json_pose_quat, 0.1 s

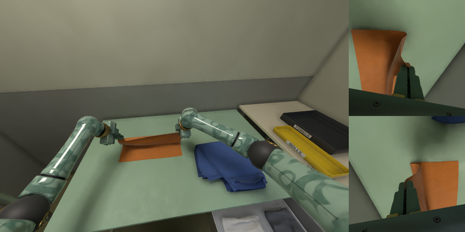R 619 -117 914, 44 10 -89, -90 1 -44, 2. L 627 229 917, 41 -30 -86, 90 0 43, 2. Base. Head -8 38. Camera 138 -12 1427, 78 -11 -62, -14 -99 0
{"right": {"position": [0.619, -0.117, 0.914], "rotation": [0.194, -0.693, 0.684, -0.123], "gripper": 0.002}, "left": {"position": [0.627, 0.229, 0.917], "rotation": [0.261, 0.706, 0.657, 0.050], "gripper": 0.002}, "base": [0.000, 0.000, 0.000], "head": [-0.140, 0.664]}

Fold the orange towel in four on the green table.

{"right": {"position": [0.643, -0.118, 0.916], "rotation": [0.194, -0.692, 0.684, -0.123], "gripper": 0.003}, "left": {"position": [0.651, 0.230, 0.919], "rotation": [0.260, 0.704, 0.659, 0.051], "gripper": 0.004}}
